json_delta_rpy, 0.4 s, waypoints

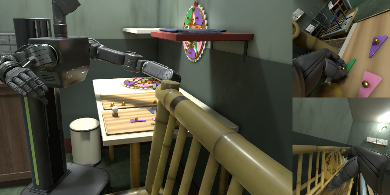R 390 -577 258, 72 1 -69, 53 -65 54, 81, tips 13 -10 103, 18 89 104, 3 90 105, -11 90 102, -24 88 86. L 591 -97 26, -1 -1 -100, 8 100 -1, 5, tips 13 -28 105, 20 -47 106, 5 -45 105, -9 -34 55, -18 -33 49. Base. Camera 815 -1084 437, -27 92 -29, 96 29 1

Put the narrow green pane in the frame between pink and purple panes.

{"right": {"position": {"x": 0.5, "y": -0.4, "z": -0.3}, "index": {"index_x": 0.0, "index_y": -0.1, "index_z": 0.0}, "middle": {"middle_x": 0.0, "middle_y": -0.1, "middle_z": 0.0}, "ring": {"ring_x": 0.0, "ring_y": -0.1, "ring_z": 0.0}}, "left": {"position": {"x": -8.3, "y": 18.5, "z": 26.9}, "rotation": {"roll": 0.2, "pitch": 0.1, "yaw": 1.5}, "grip": 0.00, "thumb": {"thumb_x": -0.1, "thumb_y": -6.9, "thumb_z": -1.7}, "index": {"index_x": -0.3, "index_y": 1.3, "index_z": -0.9}, "middle": {"middle_x": -0.1, "middle_y": 2.0, "middle_z": -1.2}, "ring": {"ring_x": 0.0, "ring_y": 0.0, "ring_z": -2.2}, "little": {"little_x": 1.0, "little_y": 0.0, "little_z": -2.0}}, "base": {"forward": -0.2, "left": 0.0, "turn_left": 0.0}}
